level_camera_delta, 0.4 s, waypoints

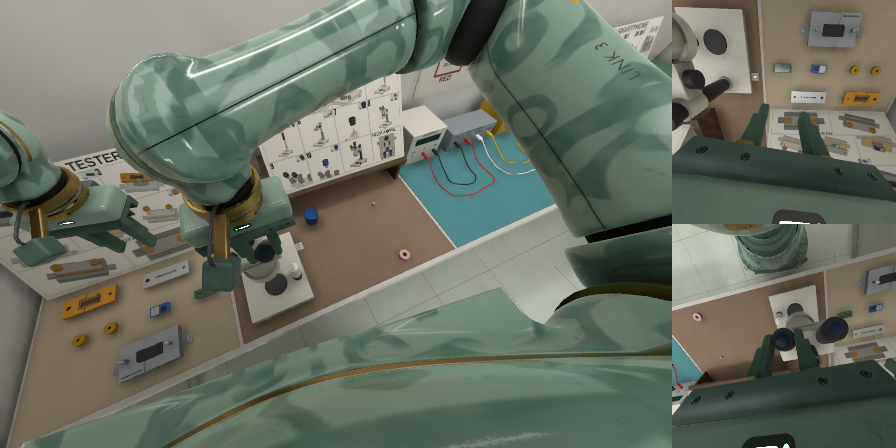R -110 312 144, 0 100 0, -92 0 -40, 28. L -359 356 180, -1 100 1, -98 -1 -21, 41. Base. Camera 605, 0 85 52, 100 0 0

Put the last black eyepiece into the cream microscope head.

R500500500500500500515 L500500500
